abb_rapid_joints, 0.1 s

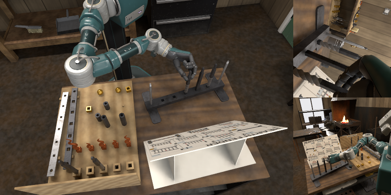R joints 88 52 -95 134 14 -69 10, 548 -90 152, 82 -41 -41, 43 90 -4, 7, tips 15 36 126, 21 58 126, 3 57 126, -10 40 66, -21 39 59. Torso joints 564. Base. Camera 799 -569 823, -39 36 -85, 72 70 -4
MoveAbsJ [87.9,51.5,-95.2,134.0,14.4,-69.2,9.8], vmax, fine, tool0;
g_MoveTo 6.7;
Set_thumb [15.4,35.6,125.6];
Set_index [21.3,57.6,126.4];
Set_middle [3.4,57.0,126.4];
Set_ring [-9.8,40.0,66.3];
Set_little [-20.9,39.2,59.3];
Set_torso [564.4];
Set_base [0.0,0.0,0.0];

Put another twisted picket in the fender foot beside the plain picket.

MoveAbsJ [88.4,51.5,-94.9,134.1,15.3,-69.3,9.5], vmax, fine, tool0;
g_MoveTo 0.0;
Set_thumb [16.4,35.6,125.6];
Set_index [21.3,56.6,126.4];
Set_middle [3.4,56.0,126.4];
Set_ring [-9.8,40.1,66.5];
Set_little [-21.5,39.2,58.9];
